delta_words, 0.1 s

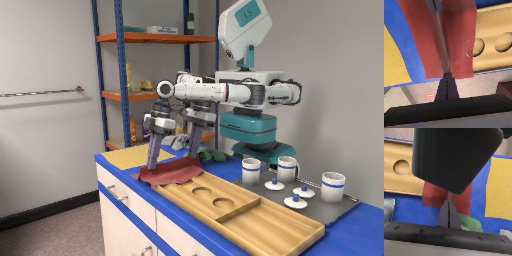R -3 346 991, -20 97 -15, -61 0 79, 2. L -143 345 886, -21 97 -15, 60 0 -80, 2. Base. Camera 404, 0 24 97, 100 1 0

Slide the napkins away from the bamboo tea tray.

R right 1 up 14 near 1 tipright 1 close 2 L right 1 up 15 near 1 tipnear 1 open 3 B500500500
